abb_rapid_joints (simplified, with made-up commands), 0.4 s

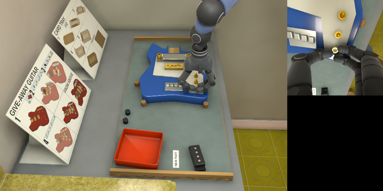R joints 122 39 -122 120 -69 17 -35, 662 -209 62, -1 0 -100, -93 -36 1, 5, tips 0 -17 159, 15 15 161, -15 6 158. Torso joints 545. Base. Camera 490 762 911, 29 -68 -67, -93 -35 -5
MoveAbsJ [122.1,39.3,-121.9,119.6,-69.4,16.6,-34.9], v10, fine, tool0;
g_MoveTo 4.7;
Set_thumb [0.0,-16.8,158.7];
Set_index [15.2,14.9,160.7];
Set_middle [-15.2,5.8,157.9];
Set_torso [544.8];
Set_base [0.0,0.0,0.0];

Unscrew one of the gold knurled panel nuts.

MoveAbsJ [124.4,38.9,-125.0,120.4,-66.9,17.1,-75.6], v40, fine, tool0;
g_MoveTo 0.0;
Set_thumb [0.0,-12.9,156.8];
Set_index [15.2,10.3,158.7];
Set_middle [-15.2,5.5,157.9];
